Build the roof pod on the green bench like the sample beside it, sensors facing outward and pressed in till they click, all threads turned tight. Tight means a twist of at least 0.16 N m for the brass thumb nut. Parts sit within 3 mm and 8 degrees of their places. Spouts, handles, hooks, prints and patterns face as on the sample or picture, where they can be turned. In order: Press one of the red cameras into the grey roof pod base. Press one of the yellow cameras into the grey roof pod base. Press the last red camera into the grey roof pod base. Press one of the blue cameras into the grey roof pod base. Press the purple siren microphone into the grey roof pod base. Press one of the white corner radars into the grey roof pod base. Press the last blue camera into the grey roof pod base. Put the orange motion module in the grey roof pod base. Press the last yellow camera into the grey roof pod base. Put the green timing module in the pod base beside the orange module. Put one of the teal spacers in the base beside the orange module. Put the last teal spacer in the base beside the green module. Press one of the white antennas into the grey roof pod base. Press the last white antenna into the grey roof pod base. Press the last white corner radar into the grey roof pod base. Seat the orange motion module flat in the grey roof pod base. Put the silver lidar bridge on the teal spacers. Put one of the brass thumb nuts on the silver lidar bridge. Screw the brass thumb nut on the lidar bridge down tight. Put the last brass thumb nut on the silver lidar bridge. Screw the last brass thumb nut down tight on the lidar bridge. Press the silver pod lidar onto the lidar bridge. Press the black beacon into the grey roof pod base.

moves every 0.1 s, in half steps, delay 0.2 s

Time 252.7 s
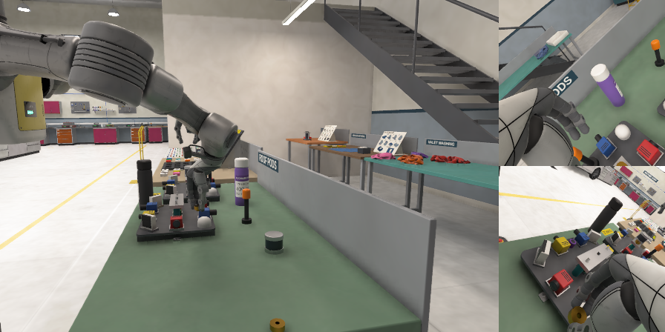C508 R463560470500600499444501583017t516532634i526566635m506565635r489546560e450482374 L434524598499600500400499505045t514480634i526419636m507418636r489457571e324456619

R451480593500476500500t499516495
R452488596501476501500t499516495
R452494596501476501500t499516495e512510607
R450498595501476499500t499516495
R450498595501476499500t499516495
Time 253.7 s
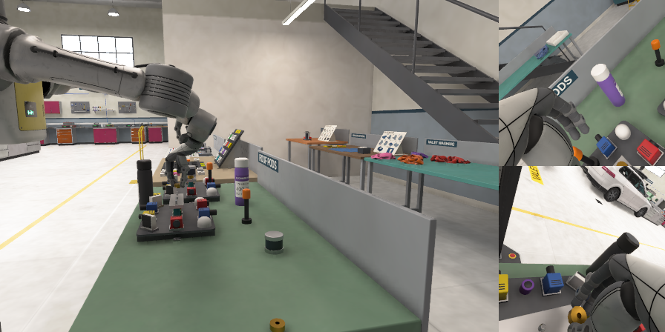C508 R438556522500600499414501551017t516532634i526566635m507565635r489546560e455487427 L434524598500600500400500505045t514480634i526419636m507418636r489457571e324456619

Rt498516495e496508510
R498498496501500499500t498516495
Rt498516496
Rt498516496
Rt498516495
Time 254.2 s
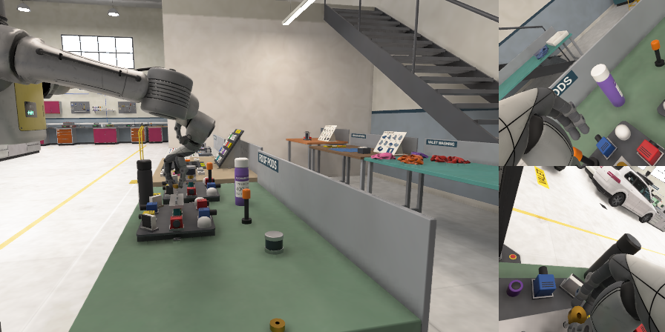C508 R436558526500600500412500548017t516532634i526566635m507565635r489546560e454487432 L434524598500600500400500505045t514480634i526419636m507418636r489457571e324456619

Rt498516495
R500498494t498516495
Rt498516495
Rt498516495
Rt498516495m500494498
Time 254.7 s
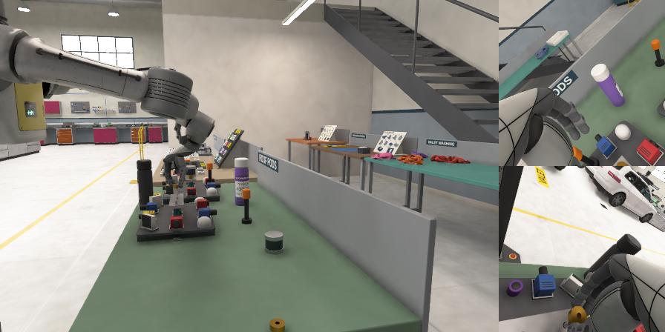C508 R436558526500600500412500548017t516532634i526566635m507565635r489546560e454487432 L434524598500600500400500505045t514480634i526419636m507418636r489457571e324456619

Rt498516495
Rt498516495
R500500497t498516495
R503506497t498516495
R503512497t498516495
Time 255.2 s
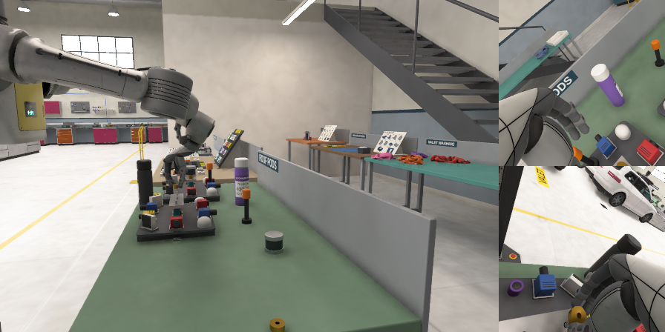C508 R436558526500600500412500548017t516532634i526566635m507565635r489546560e454487432 L434524598500600500400500505045t514480634i526419636m507418636r489457571e324456619

R501514496t498516495
R498514496t498516495
R497514497t498516495
R497514497t498516495
Rt498517495i499493498
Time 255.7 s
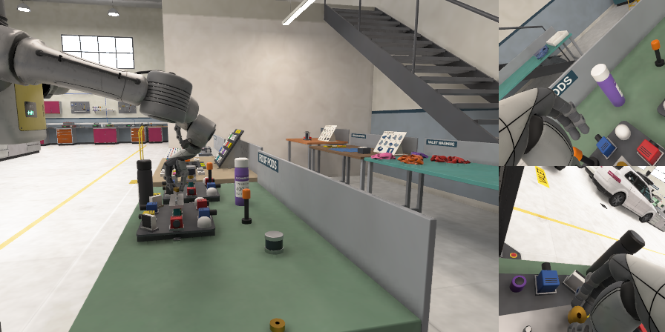C508 R436561525500600500412500548017t515532634i526565635m507565635r489546560e453490432 L434524598500600500400500505045t514480634i526419636m507418636r489457571e324456619

Rt498518495m500496499
Rt498517495m500494498
Rt497516495i498492497
R498500496500508500500t498523492i497488496m499490496
R498502496499524501500t499526491i497486495m499488495
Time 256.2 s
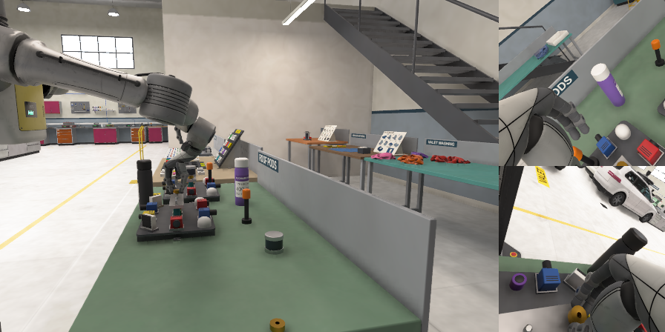C508 R436563526500600500412500548017t516532634i526566635m507565635r489546560e453490432 L434524598500600500400500505045t514480634i526419636m507418636r489457571e324456619

R498502496499546499500t499527490
R500502497499570499500t499527491
R498504496500586500500t499526491
R497504495503592500500t499526491e489556434
R496504496503594500500t498525491
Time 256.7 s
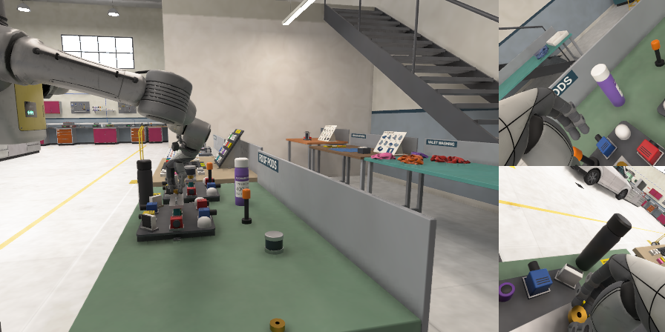C508 R436563526500600498439502579016t516533634i525566635m507565635r489546560e455489422 L434524598500600500400500505045t514480634i526419636m507418636r489457571e324456619

R497502497503600500500t498525491m499489495
R497502497503604500500t498524491
R497502497503574500500t498524491
R497502497501532499500t498524491
Rt498525491
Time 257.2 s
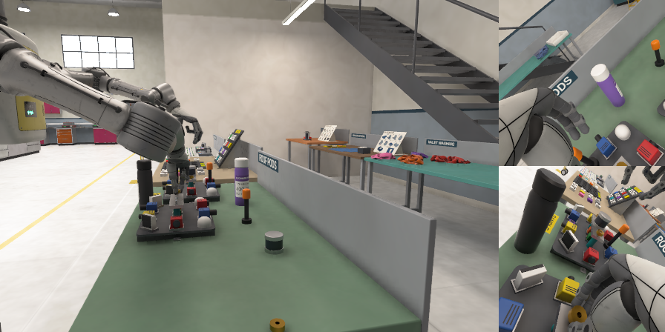C508 R436563526499600500522500598016t516533634i525566635m507565635r489546560e445514413 L434524598500600500400500505045t514480634i526419636m507418636r489457571e324456619

Rt498525491
Rt498522493i498488496m500491496
R499500499t499509498i499495499m500496499
R499498499t500499500i500501500m499500500
R497496497m500501500
R497498497500498500500
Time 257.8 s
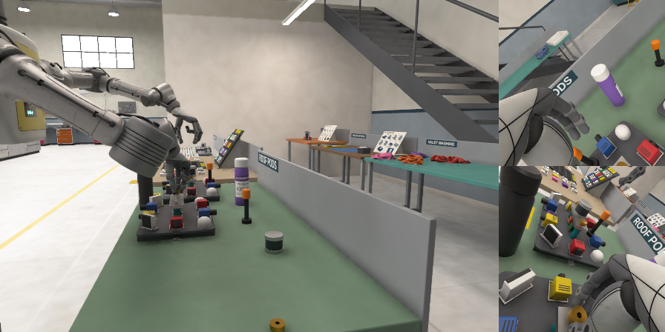C508 R436563526500600500529500596018t515532634i525566635m507565635r489546560e444515414 L434524598500600500400500505045t514480634i526419636m507418636r489457571e324456619

R497498497500470500500t500500499i500501500m500501500
R497498497500436500500t500498500i500502500m500502500
R498498496500418500500t499494500i500507500m500508500r500499502
R500498497501412501500i500508500m500510500r500499506
R501496499501412501500t500497500i500505500m500509499r500497507e531404549
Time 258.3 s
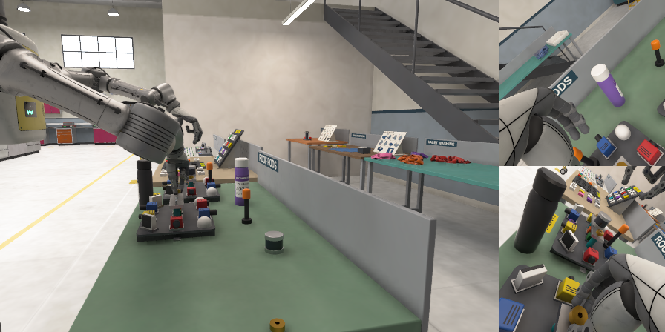C508 R436563525500600499490501599026t515528634i525571635m506570635r489546561e451503414 L434524598500600500400500505045t514480634i526419636m507418636r489457571e324456619

R501494499500412500500m500502500r500498507
R497494497499412501500r500499505
R496494499500412503500
R496496499500412503500t500500501
R494496497499414501500r500500501
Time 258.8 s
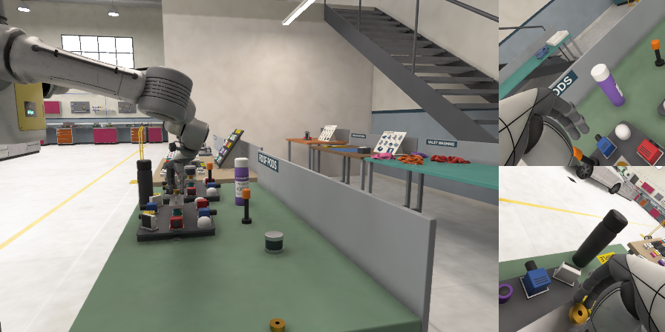C508 R437563525501600500421501561034t514525634i525576635m507576635r489543570e454489429 L434524598500600500400500505045t514480634i526419636m507418636r489457571e324456619

R487496494499440501500
R475498489497474500500
R468498479
R463498470500500500500
R461498478t501506499
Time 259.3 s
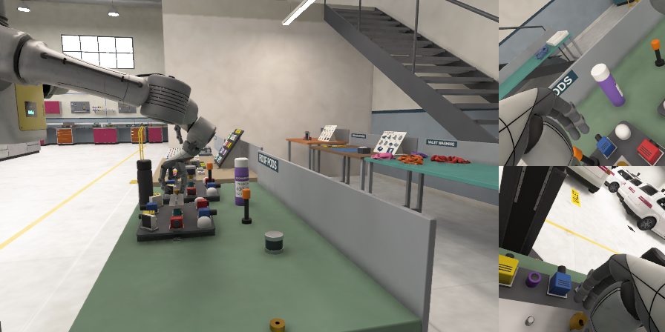C508 R433562523500600499402501522039t514521635i525576635m507576635r489543571e451490438 L434524598500600500400500505045t514480634i526419636m507418636r489457571e324455619

R466498496t501506499e500498503
R477498517t500502500
R490498532
R506498538t500499500
R522498538
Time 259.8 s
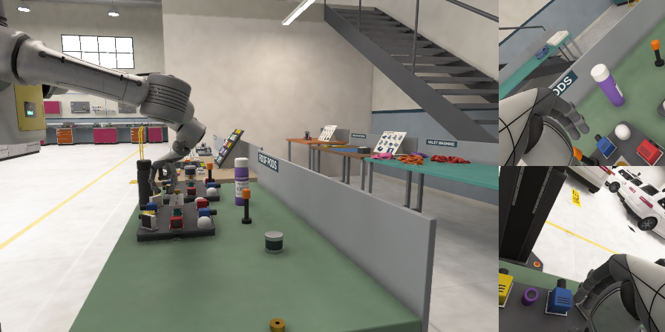C508 R426562525500600499402500522031t515528634i525576635m507576635r489543571e451490439 L434524598500600500400500505045t514480634i526419636m507418636r489457571e324456619

R534500531t499494501
R541500518t498491501
R535500497t498489501
R524498479t499491501
R507498466t500499500
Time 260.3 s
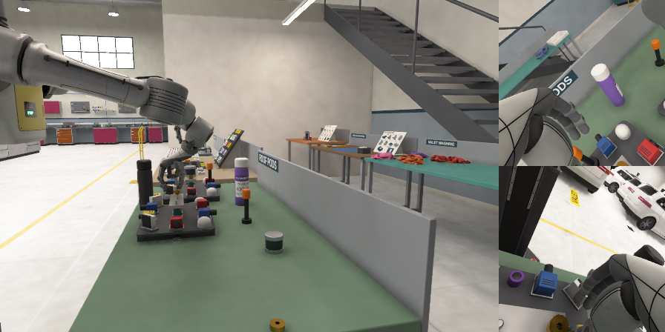C508 R433563531500600499402500522035t514525634i525576635m507576635r489543571e449491446 L434524598500600500400500505045t514480634i526419636m507418636r489457571e324456619

R490498457t500503500e514494464
R475498456
R465498464t501504500
R463500478t501506499
R466498496t501507499
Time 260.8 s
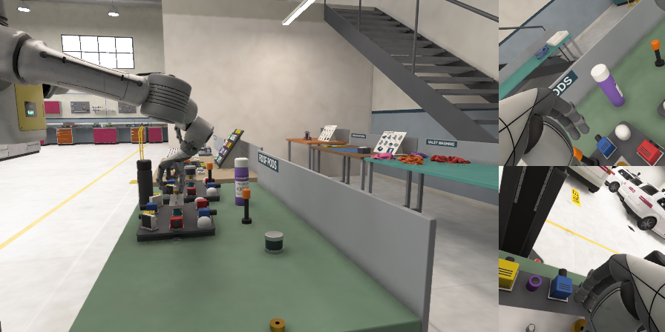C508 R432562523500600500402500522039t514521635i525576635m507576635r489543571e452489438 L434524598500600500400500505045t514480634i526419636m507418636r489457571e324455619

R477498514t500502500
R490498532
R508498539t500499500
R521498540t500497500
R534498531t499493501
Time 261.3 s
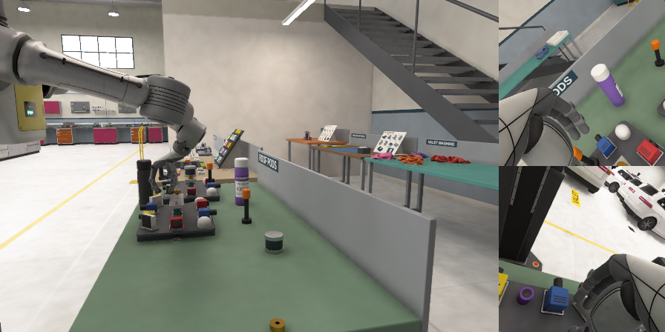C508 R426563526500600499402500522030t515530634i525576635m507576635r489543571e451491439 L434524598500600500400500505045t514480634i526419636m507418636r489457571e324456619

R539500516t498491502
R535500497t498489502e498494511
R524498479
R507496466t500500499
R490498457t501503499
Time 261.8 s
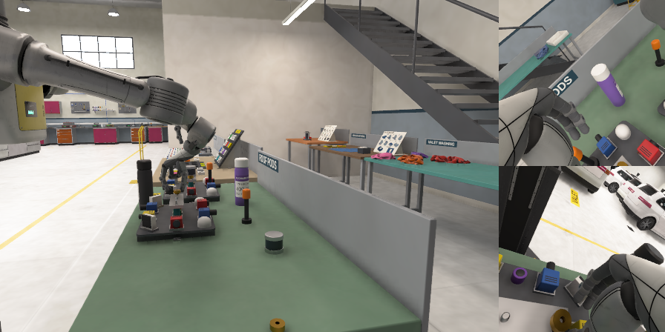C508 R434563531500600499402500522036t514523635i525576635m507576635r489543571e448490446 L434524598500600500400500505045t514480634i526419636m507418636r489457571e324456619

R475498456
R464498462t501504500
R462498479t501506500
R466498496t501506500
R478500515t500502500e494498524
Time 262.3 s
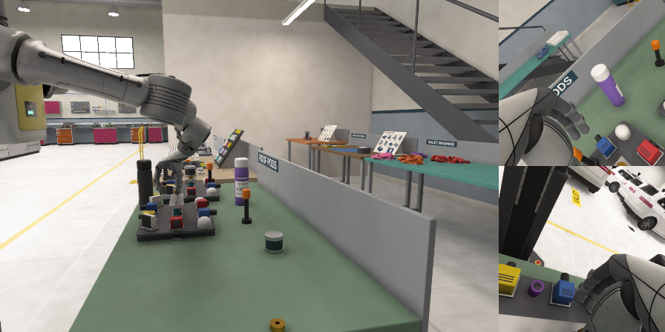C508 R428562521500600500402500522035t514525634i525576635m507576635r489543571e452490435 L434524598500600500400500505045t514480634i526419636m507418636r489457571e324455619

R492500530t500499500
R509498538
R521498540
R534498531t499493501
R541500518t498491501
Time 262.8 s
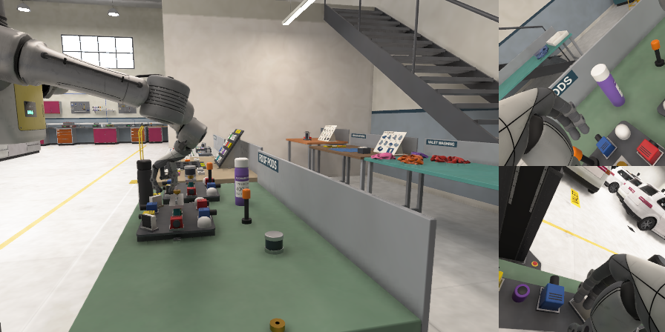C508 R427562528500600499402500522027t516533633i525576635m507576635r489543571e450490441 L434524598500600500400500505045t514480634i526419636m507418636r489457571e324456619

R535500497t498489501
R524498479t499491501
R505496464t500499500
R492498458t500503500
R498500472e508496483
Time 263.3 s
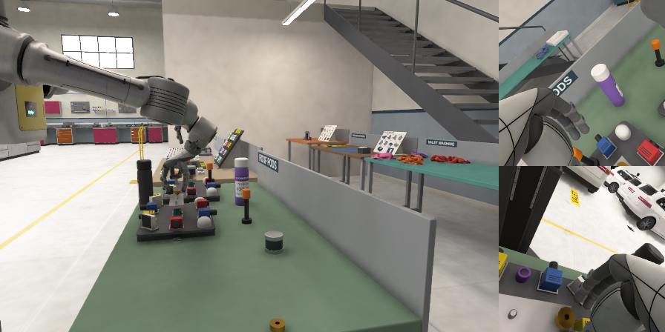C508 R435562528500600500402500522038t514522634i525576635m507576635r489543571e450490442 L434524598500600500400500505045t514480634i526419636m507418636r489457571e324456619

R512500492t501504500
R516498503t501504500
Rt500501500
hold
hold
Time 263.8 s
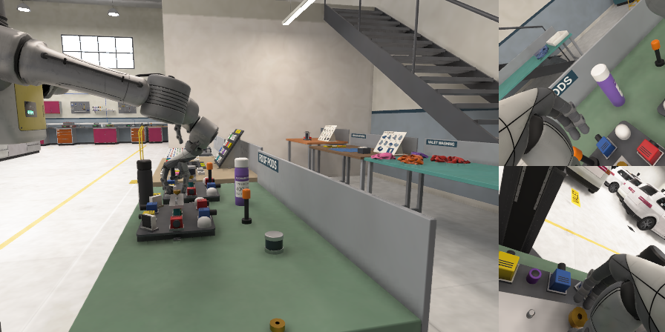C508 R436563525500600500402500522034t515526634i525576635m507576635r489543571e451490440 L434524598500600500400500505045t514480634i526419636m507418636r489457571e324456619

hold
R487498494
R474498487
R465498476
R460498472
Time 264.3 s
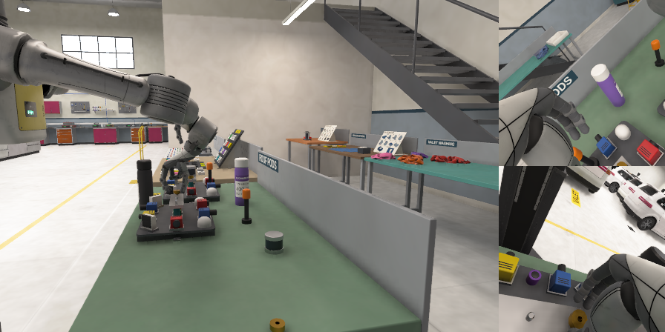C508 R434563524500600500402500522036t514524635i525576635m507576635r489543571e451490439 L434524598500600500400500505045t514480634i526419636m507418636r489457571e324456619

R462498482t501505499
R467498500t501505499
R480498520t500501500
R495498533e489498539
R512498538
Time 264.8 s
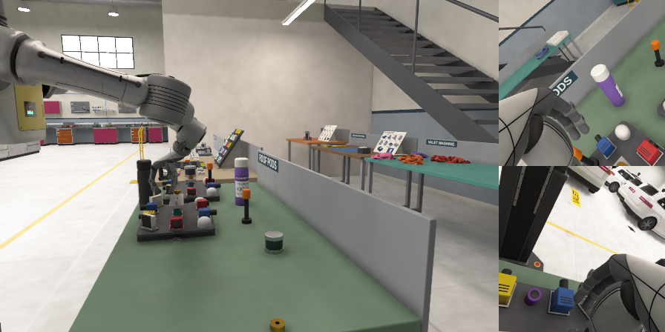C508 R426563522500600500402500522034t515526634i525576635m507576635r489543571e452491435 L434524598500600500400500505045t514480634i526419636m507418636r489457571e324455619

R525498538
R536498529t499493501
R539500513t498491501
R532500494t498490501
R520498475
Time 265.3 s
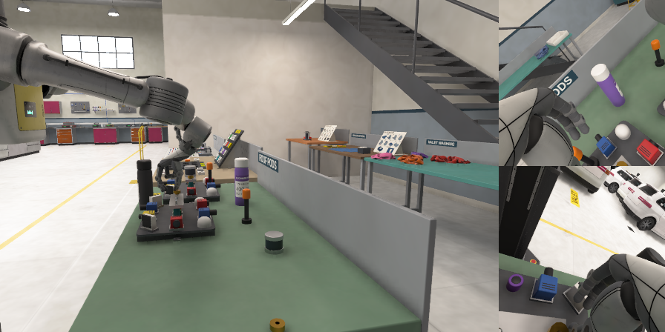C508 R430562532500600499402500522029t515531633i525576635m507576635r489543571e449490445 L434524598500600500400500505045t514480634i526419636m507418636r489457571e324456619

R502496462t500500501
R488498457t500502500e514494464
R474500458t501503500
R464498465t501505499
R462498482t501507499
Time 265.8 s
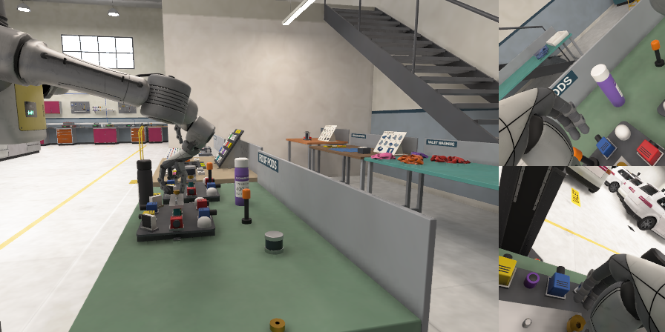C508 R432562523500600500402500522039t514521635i525576635m507576635r489543571e452489437 L434524598500600500400500505045t514480634i526419636m507418636r489457571e324455619

R467498500t501506499
R480498520t500501500
R495498533t500499500
R511498539
R525498538
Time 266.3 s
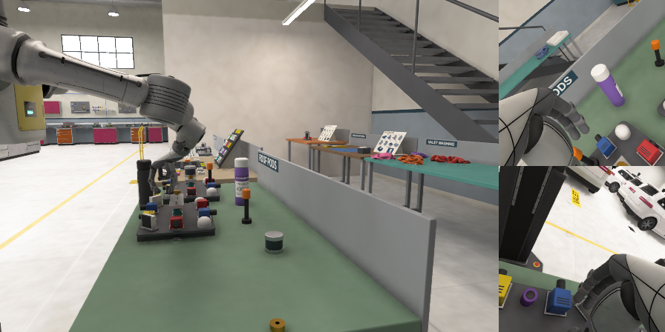C508 R426562525500600499402500522031t515528634i525576635m507576635r489543571e451491439 L434524598500600500400500505045t514480634i526419636m507418636r489457571e324456619

R534500528t499494501
R539500513t498491502
R534498492t498490502
R521498476e506494487
R502498462t500500499e513494471
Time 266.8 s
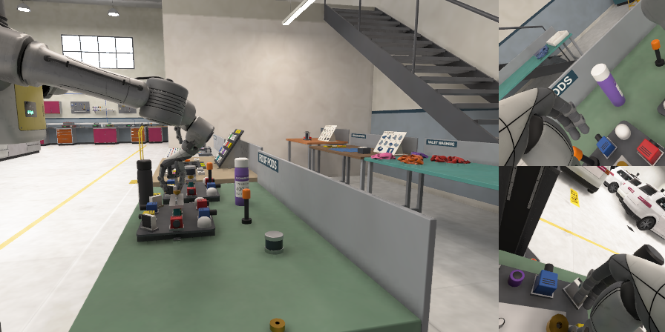C508 R433563532500600499402500522034t515526634i525576635m507576635r489543571e448491446 L434524598500600500400500505045t514480634i526419636m507418636r489457571e324456619

R486498455t500502499e513498461
R474498458t501503500e512500462
R464498465t501505500
R462498482t501507500
R467498500
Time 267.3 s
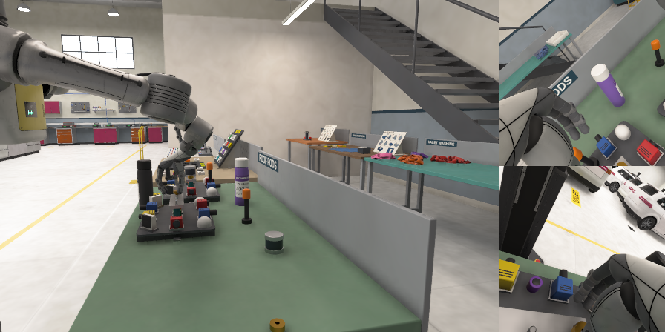C508 R430563521500600500402500522037t514522635i525576635m507576635r489543571e452490436 L434524598500600500400500505045t514480634i526419636m507418636r489457571e324456619

R480498520t500501500
R495498533
R511498539t500499500
R523498540
R534498528t499494500
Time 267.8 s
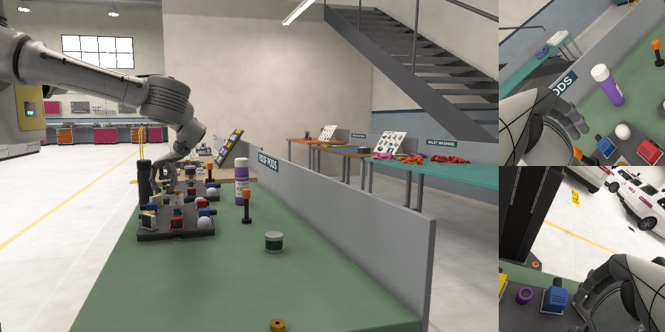C508 R426562526500600499402500522030t515529634i525576635m507576635r489543571e451491439 L434524598500600500400500505045t514480634i526419636m507418636r489457571e324456619

R539500513t498491501
R534500492t498490501
R521498476e506494487
R502496462t500501500e513492471
R486496455
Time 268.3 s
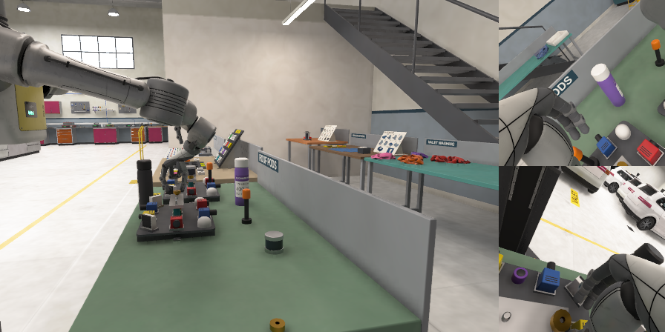C508 R434563530500600500402500522037t514523634i525576635m507576635r489543571e449490444 L434524598500600500400500505045t514480634i526419636m507418636r489457571e324456619

R474498458
R464500465t501505499
R462500482t501507499
R467498500
R480498520t500501500
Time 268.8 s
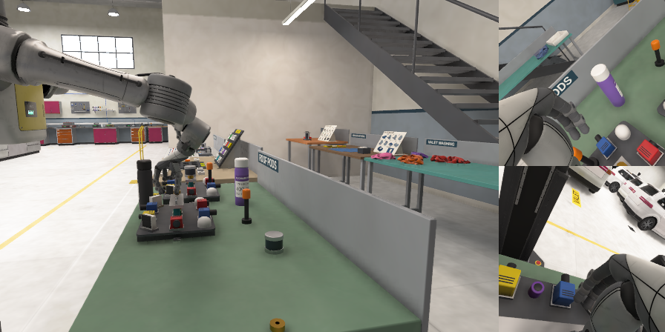C508 R428563521500600500402500522034t514526634i525576635m507576635r489543571e452490435 L434524598500600500400500505045t514480634i526419636m507418636r489457571e324455619

R495498533t500499500
R511498539
R525498538
R534498528t499494501e488492540
R539498513t498491502
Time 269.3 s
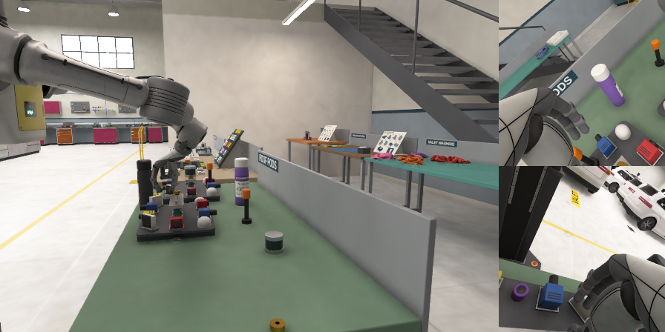C508 R428562529500600499402500522027t516533633i525576635m507576635r489543571e449491444 L434524598500600500400500505045t514480634i526419636m507418636r489457571e324456619

R532498494t498490502
R520498475
R502498462t500500499
R491498459t500503500
R502498477
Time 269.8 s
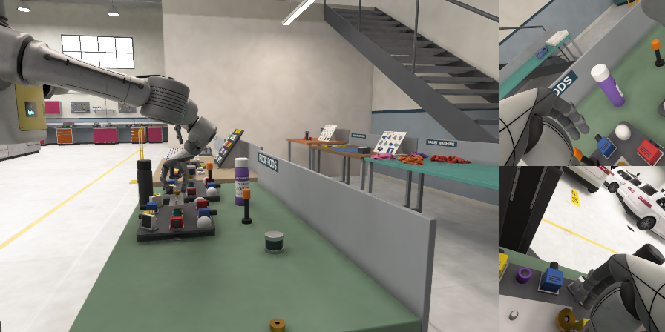C508 R434563527500600500402500522037t514523635i525576635m507576635r489543571e450490442 L434524598500600500400500505045t514480634i526419636m507418636r489457571e324456619

R514500496t501505500
R513500504
Rt500501499
hold
Rt500499500
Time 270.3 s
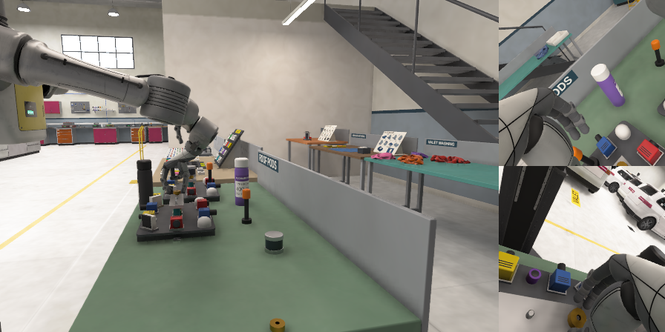C508 R436563526500600500402500522033t515527634i525576635m507576635r489543571e451490440 L434524598500600500400500505045t514480634i526419636m507418636r489457571e324456619

hold
R488498492
R477496487501500499500
R468496476
R463498472e507498474
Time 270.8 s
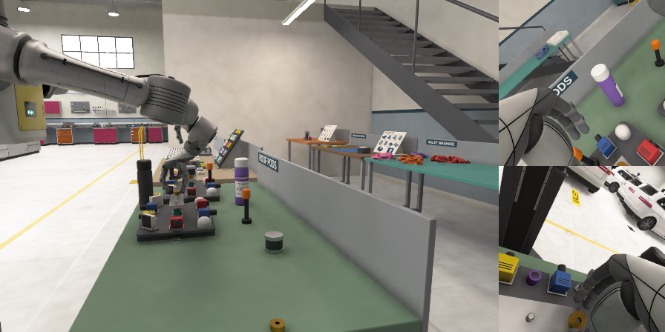C508 R434563525500600500402500522035t514525634i525576635m507576635r489543571e451490440 L434524598500600500400500505045t514480634i526419636m507418636r489457571e324456619

R462498482t501505499e504498490
R467498500t501505499
R480498520t500501500
R495498533
R511498539
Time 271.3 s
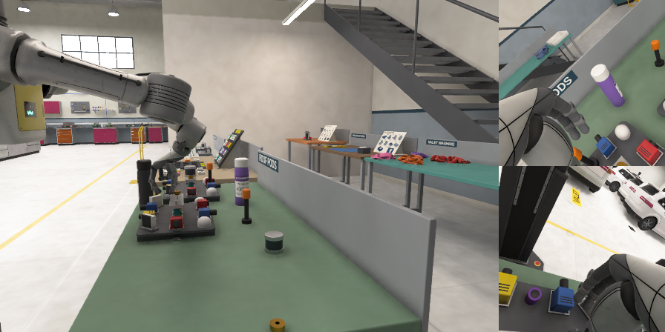C508 R426562523501600500402501522033t515526634i525576635m507576635r489543571e452490437 L434524598500600500400500505045t514480634i526419636m507418636r489457571e324456619

R525498538
R534498528t499494501
R539498513t498490501
R532500494t498490501
R520498475t499495501
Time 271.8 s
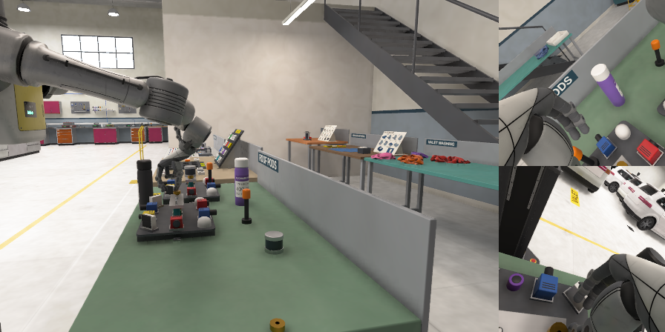C508 R431562532500600500402500522029t515530634i525576635m507576635r489543571e449491445 L434524598500600500400500505045t514480634i526419636m507418636r489457571e324456619

R502498462t500501500e513492471
R486498455
R474498458
R464498465t501505500
R462498482t501506499
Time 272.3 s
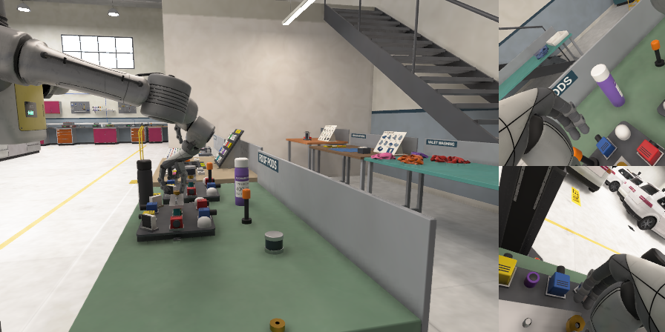C508 R433562524501600500402501522038t514521635i525576635m507576635r489543571e451489439 L434524598500600500400500505045t514480634i526419636m507418636r489457571e324456619

R467498500
R480498520t500501500
R495498533t500499500
R511498539
R525498538
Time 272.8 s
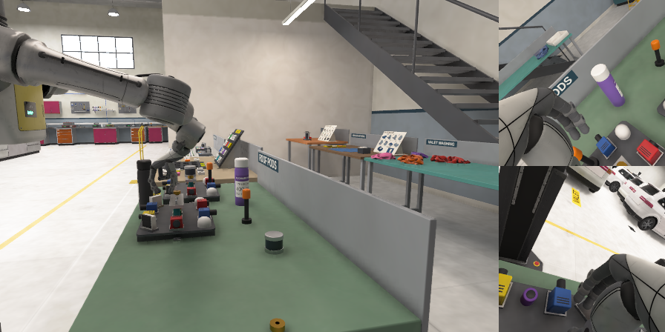C508 R426562525500600500402500522031t515528634i525576635m507576635r489543571e451491439 L434524598500600500400500505045t514480634i526419636m507418636r489457571e324456619

R534500528t499494501
R538502515t498491502
R532500494t498490502e499496507
R520498475t499495501e506496487
R502496462t500501500e511498470
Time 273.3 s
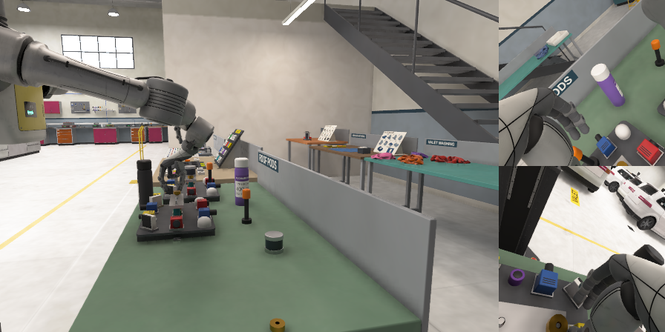C508 R433563532500600500402500522034t514526634i525576635m507576635r489543571e448491446 L434524598500600500400500505045t514480634i526419636m507418636r489457571e324456619

R491498459e511502464
R500500476e505500486
R514500496t501504499
R513498504
R504498501t500501500
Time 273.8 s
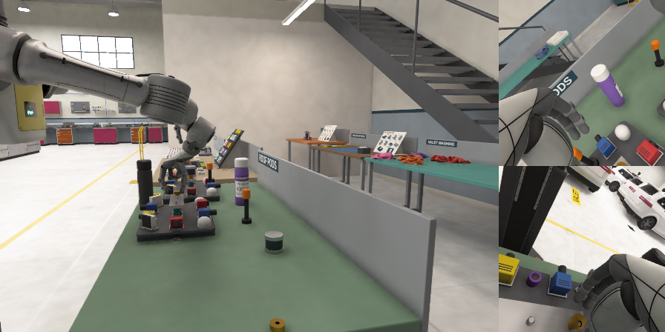C508 R435562525501600500402501522035t514525635i525576635m507576635r489543571e451490439 L434524598500600500400500505045t514480634i526419636m507418636r489457571e324456619

hold
Rt500499500
Rt500501500i500498500m500498500
R500502497t501505500i500495500m500495500
R499504499501500501500t501508500i500492500m500492500
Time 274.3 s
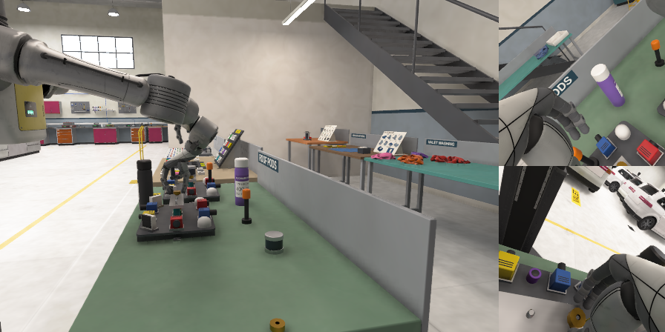C508 R436562525501600500402500522034t515526634i525576635m507576635r489543571e451490440 L434524598500600500400500505045t514480634i526419636m507418636r489457571e324456619

R499502499t502510500i500490500m500490500
Rt500504499i500498499m500498499
Rt501517494i499495497m500494496r500500498
Rt503532486i498488494m499487492r500500497
Rt505538481i497483493m499482491r500500497
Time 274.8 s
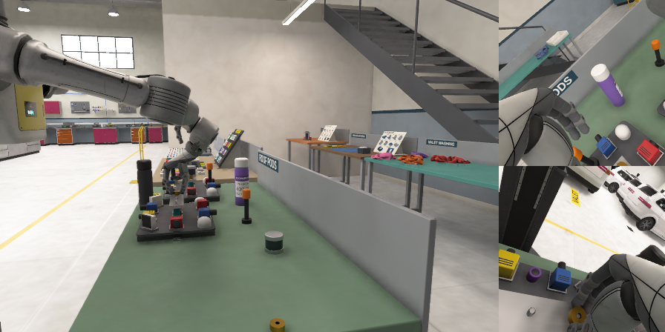C508 R436563525500600501402500522019t516533634i525567634m507568635r489543571e451491440 L434524598500600500400500505045t514480634i526419636m507418636r489457571e324456619

R496496499500506500500t504537482r500500497
R494496497500540500500t504537482i497482494m500482492r500500497
R496496499500576500500t504537482r500500497e519496434
R496496499500592500500t504537482r500501497
R499498499501596499500t504537482r500501497
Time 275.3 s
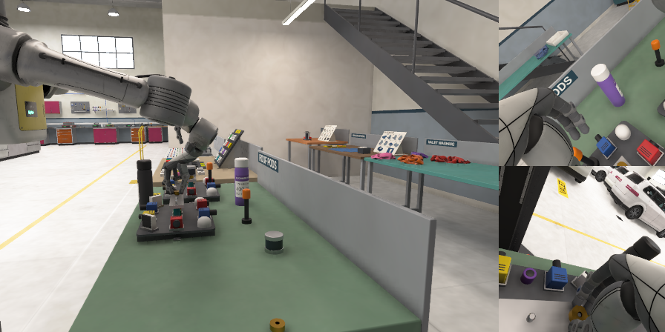C508 R437563525500600500412501548015t516535633i525566634m506567634r489543566e453490432 L434524598500600500400500505045t514480634i526419636m507418636r489457571e324455619

R497498500503594500500t504537482i497482493r500501497e503518430
R496498499504592501500t504537482r500501497e485570433
R497498500503594500500t504537482
R497498500503596500500t504537482r500501499
R497496500503596500500t503537482r500501499
